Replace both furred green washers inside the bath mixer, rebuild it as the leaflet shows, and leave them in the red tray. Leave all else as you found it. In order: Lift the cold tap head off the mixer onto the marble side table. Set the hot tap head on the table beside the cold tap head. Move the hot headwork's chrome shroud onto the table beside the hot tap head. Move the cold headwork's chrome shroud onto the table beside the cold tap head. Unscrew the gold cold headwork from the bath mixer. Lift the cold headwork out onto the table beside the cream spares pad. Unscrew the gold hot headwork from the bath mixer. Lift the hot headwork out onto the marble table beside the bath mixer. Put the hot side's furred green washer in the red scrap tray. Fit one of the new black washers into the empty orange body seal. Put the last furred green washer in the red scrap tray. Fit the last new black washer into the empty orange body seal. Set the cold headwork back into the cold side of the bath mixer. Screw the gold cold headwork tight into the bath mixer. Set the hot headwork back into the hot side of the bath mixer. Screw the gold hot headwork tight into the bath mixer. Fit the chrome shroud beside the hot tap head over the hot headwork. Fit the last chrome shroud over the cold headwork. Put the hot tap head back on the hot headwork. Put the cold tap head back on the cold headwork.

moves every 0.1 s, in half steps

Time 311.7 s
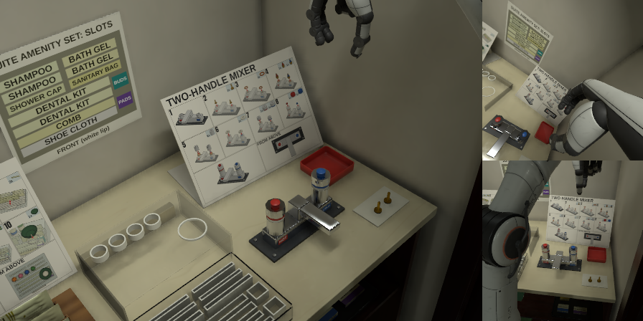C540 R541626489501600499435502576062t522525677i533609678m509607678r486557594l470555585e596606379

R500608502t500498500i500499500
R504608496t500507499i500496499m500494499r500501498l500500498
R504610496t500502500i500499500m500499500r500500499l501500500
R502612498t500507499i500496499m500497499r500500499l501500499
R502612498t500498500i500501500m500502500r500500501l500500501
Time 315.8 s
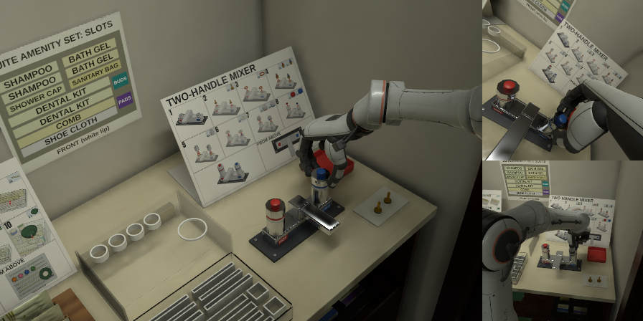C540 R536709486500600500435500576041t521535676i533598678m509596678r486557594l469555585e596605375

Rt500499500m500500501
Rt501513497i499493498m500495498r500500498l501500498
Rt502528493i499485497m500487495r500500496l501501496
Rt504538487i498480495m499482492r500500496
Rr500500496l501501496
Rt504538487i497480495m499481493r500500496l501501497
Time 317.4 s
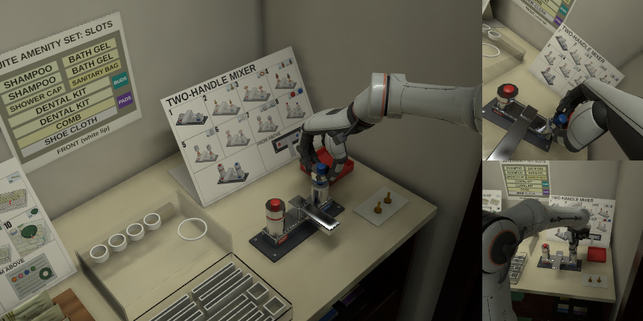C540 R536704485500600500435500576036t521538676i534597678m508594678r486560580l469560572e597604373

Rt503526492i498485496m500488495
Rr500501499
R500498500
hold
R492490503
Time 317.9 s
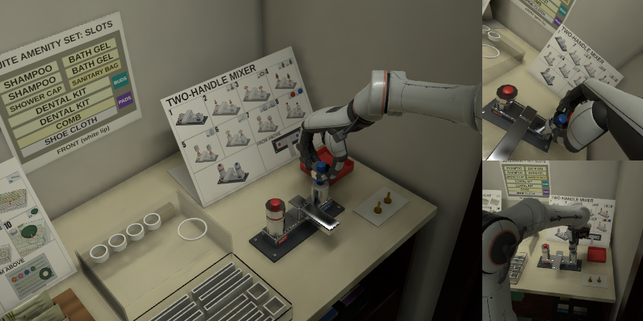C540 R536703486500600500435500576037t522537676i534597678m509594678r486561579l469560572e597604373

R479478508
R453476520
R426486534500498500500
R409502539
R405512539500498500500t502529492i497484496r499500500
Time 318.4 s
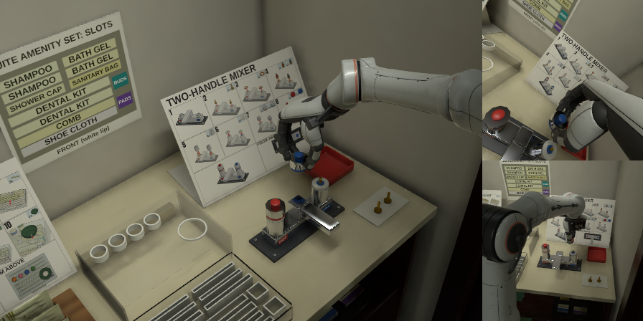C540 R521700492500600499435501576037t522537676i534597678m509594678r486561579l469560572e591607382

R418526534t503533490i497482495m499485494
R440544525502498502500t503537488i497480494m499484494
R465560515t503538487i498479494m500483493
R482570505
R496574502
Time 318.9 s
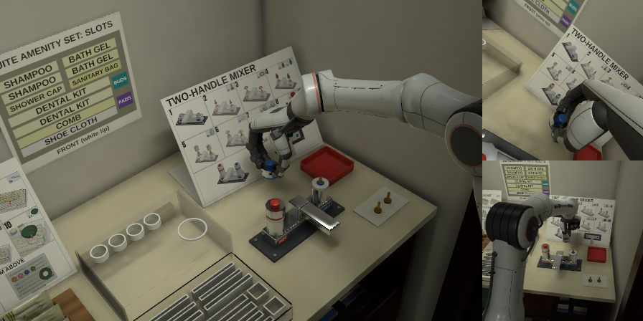C540 R505716499501600499433502575036t522538676i535596678m509594677r485561579l469560572e580614396

R502576500
R504570498
R504562498
R502542498
R502518498
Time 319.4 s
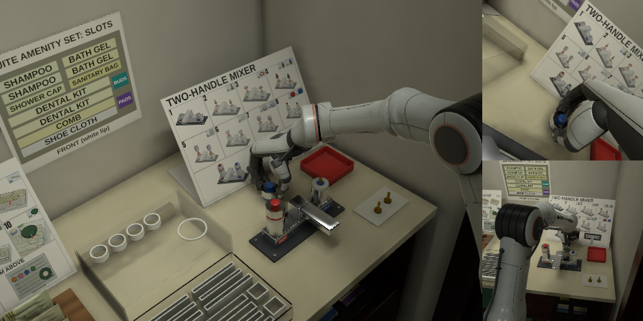C540 R505731499500600499434501575036t522538676i535596678m509594677r485561579l469560572e578617400

hold
Rt504535488i496481494m499484494
R502498500t503528492i497484496m499488496
R502500500t503526492i497485496m499489496
R502504500
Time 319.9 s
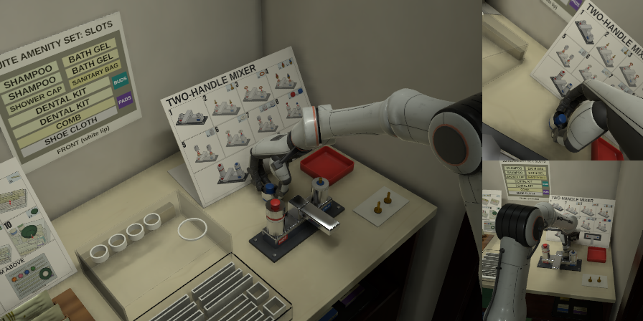C540 R505732499500600500434500575037t522537676i533597678m508594678r485561579l469560572e578617400

R502508498
R502510498
R502508498
R502498498t502529492i498484496m500488496
Rt502531491i498483495m500487495
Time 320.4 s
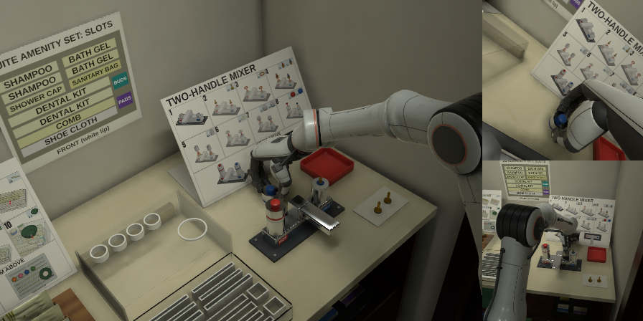C540 R506733499500600500434500575037t522537676i533597678m508594678r485561579l469560572e578617401

hold
hold
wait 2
Rt502523494i499487497m500490497
R500498498t500508498i500496499m500497499
Rt500499500i500501500m500501500l500500501
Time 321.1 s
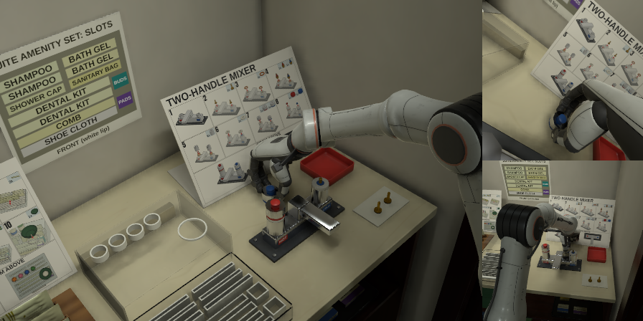C540 R505733499500600500434500575039t522536676i534597678m508595678r485561579l468560572e578617401

Rt500499500i499501500m500501500l500500501
Rt500499500i499502500m500502500l501500500
Rt500499500i500502500m500502500l501500500
Rt500495500i500506500m500507500r500499502l501499501
Rt500494500m500507500r500500505l500500504
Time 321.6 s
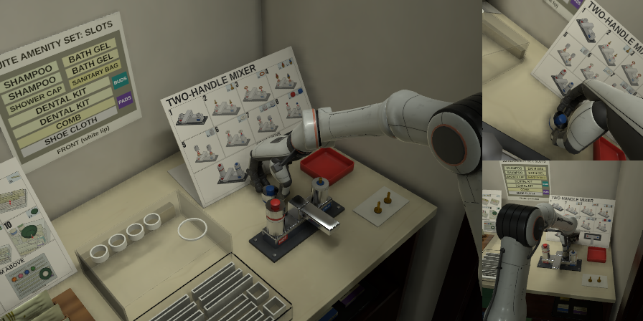C540 R505733498500600500434500575049t522531676i533603678m508600678r485560581l468559573e578617401

Rt500496500i500502500r500498505l501498505
Rr500497509l501497508
R502498500
Rr500501505l500500504
Rr500500503l501500502
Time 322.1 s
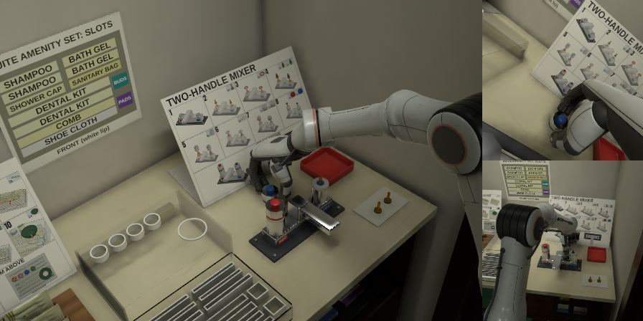C540 R505733499500600500434500575054t521529676i533603678m508603678r485558591l469556582e578617401

Rl501500502
Rr500499502
Rl501499501
R500502498
R502508498
R502510498
R502510500
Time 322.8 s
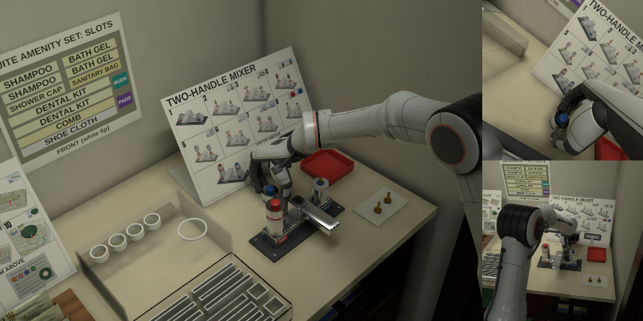C540 R505734499500600500434500575053t521529676i533603678m508603678r486557593l470555584e577618401

R502498498
Ri500501500m501501500
hold
hold
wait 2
R500472500
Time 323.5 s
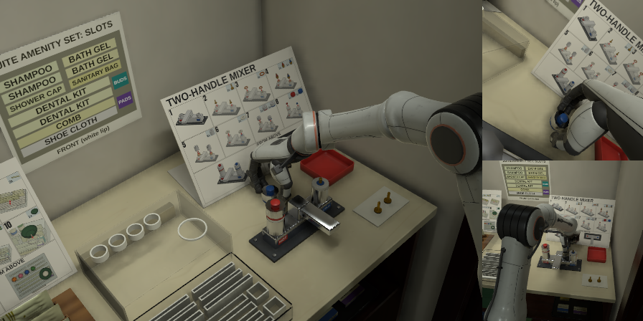C540 R505734498500600500434500575054t521529676i533603678m509604678r486557593l470555584e577618401

R500442500
R500412500
R502402500
R502392500
R502394494
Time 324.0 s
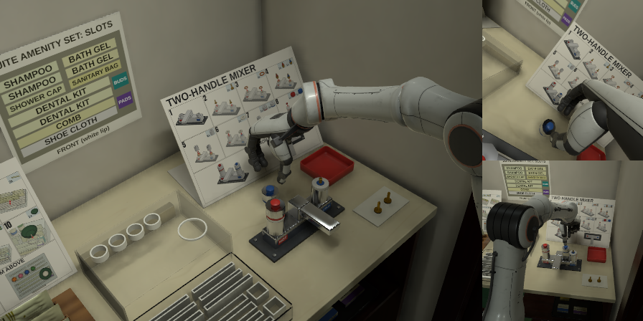C540 R505712499500600500434500575054t521529676i533603678m509604678r486557593l470555584e582613394

R504406470
R506422443t500499500i500502500m500502500
R508450417
R511478401
R512496393
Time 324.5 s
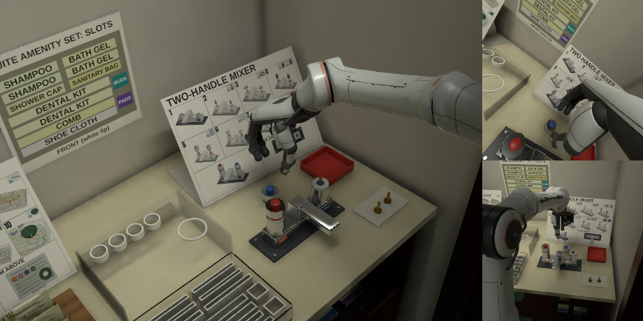C540 R507695482500600501434499575056t521528676i533605678m509606678r486557593l470555584e590606378

R512498395
R509500413
R507500439
R504502468
hold
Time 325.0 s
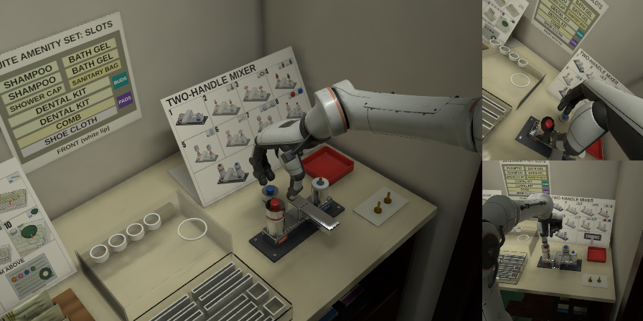C540 R509695462500600501434499575056t521528676i533605678m509606678r486557593l470555584e598603364

hold
hold
hold
hold
R493514490
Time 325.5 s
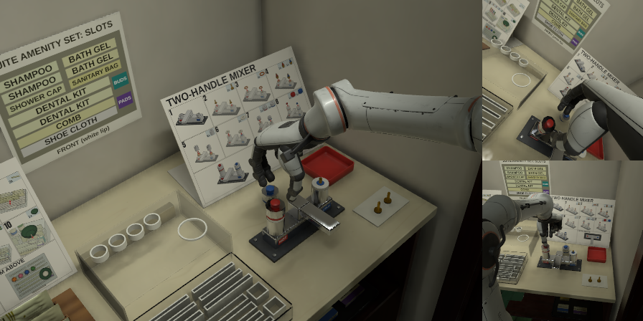C540 R509696463500600500434500575056t521528676i533605678m509606678r486557593l470555584e598603364

R487532483
R489544485
R493546492
R500544496
R502536498
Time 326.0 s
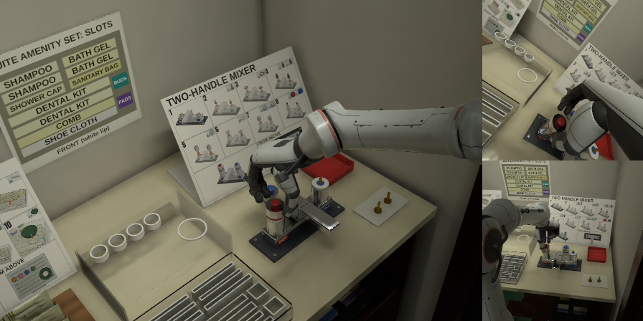C540 R506707460500600500434501575056t521528676i533605678m509606678r486557593l470555584e595604367

R502520500
R502506500
hold
Rt500502500i500498500m500498500
Rt500505500i500496500m500495500
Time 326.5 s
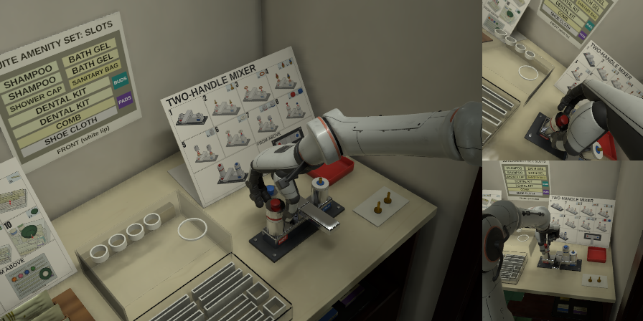C540 R507709460500600500434500575054t521529676i533604678m509604678r486557593l470555584e595604368

Ri500496500
Rt500504500i500496500m500495500
Rt500503500i500496500m500495500
Rt500503500i500496500m500495500
Rt500498500i500496500m500495500
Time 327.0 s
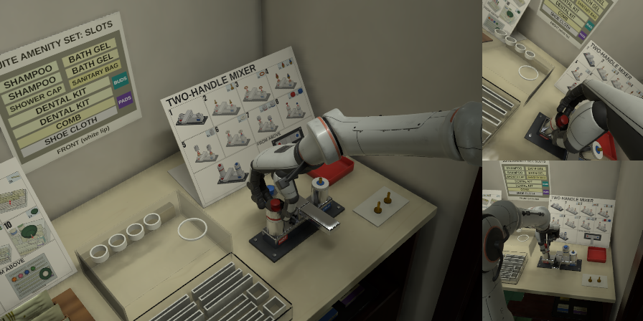C540 R507709460500600500434500575043t522534676i533598678m509597678r486557593l470555584e595604368

Ri500496500m499500500
Ri500496500
Ri500499500m500501500
Rt501515498i499494499m500492498r500500498l500501499
Rt502530493i498487496m500485495r500500496l501500496
Rt503539487i498481494m499480492r500500496l501501496
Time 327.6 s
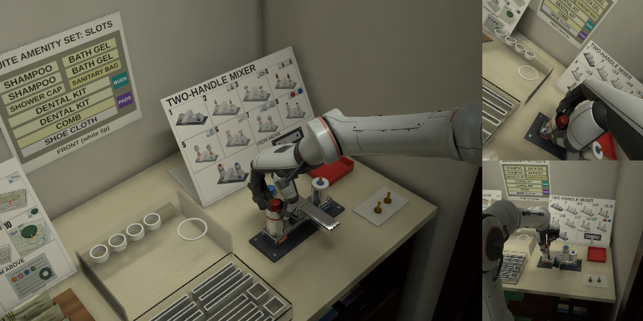C540 R506709460500600500434500575038t522535676i533594678m509595678r486557591l470556583e595604368

Rt503535489i498483495m499483494r500500496l501501496
Rt502529492i498485496m499484495r500501496l501501496
Rr500501496
Rr500501496l500501497
Rr500501496l500501497
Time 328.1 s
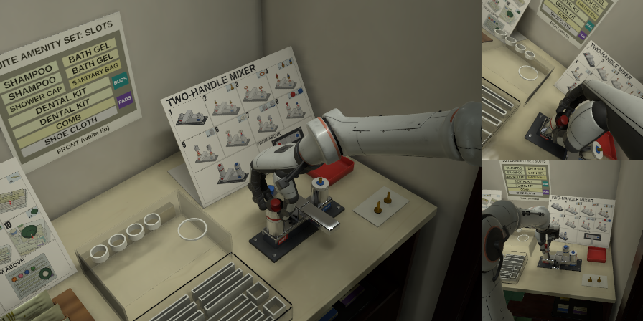C540 R506709460500600500434500575037t522536676i534593678m508594678r486558585l470557577e595604368

hold
Rm500485494r500501497l500501497
hold
R502500502r499502498l500501498
hold
Rt502532490i498484495m500484494r499502499
Rt502536488i497482494m500482493
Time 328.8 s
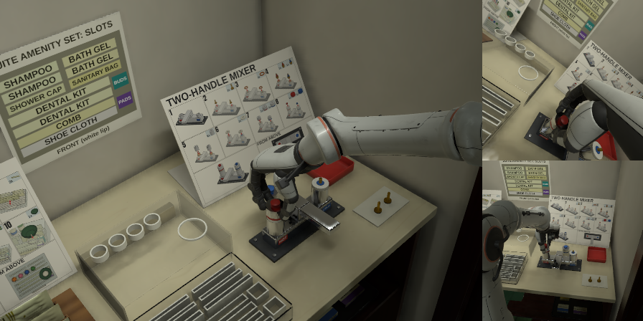C540 R506709460500600500434500575037t522536676i534593678m509594678r485561580l469559572e595604368

Rt503539487i497481494m500480492r500501499
hold
R504496500
R504488500
R502482500
R502476500
R502470500
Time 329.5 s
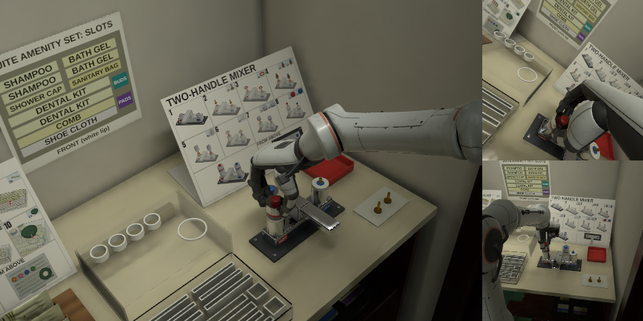C540 R507706460500600500434500575037t522536676i534593678m509594678r486561579l469559572e595604367

R502480500
R502486500t502533490i498484495m499483493
Rt501527492i498486496m499486494
Rt501531491i497485496m499484494
Rt502535489i497483495m499482493
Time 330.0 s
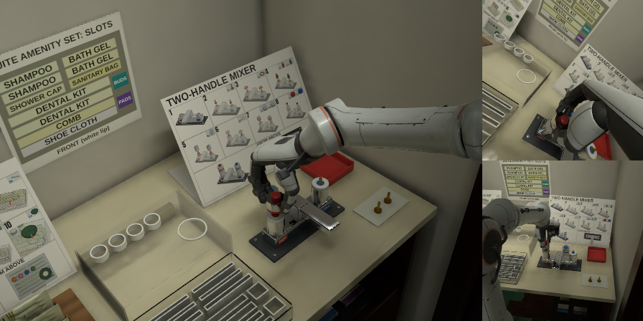C540 R507704460500600500434500575037t521536676i534593678m509595678r486561579l469559572e596604366

Rt503539487i497481494m499480492
R496490506
R487478517t504539487
R471476538
R455488562
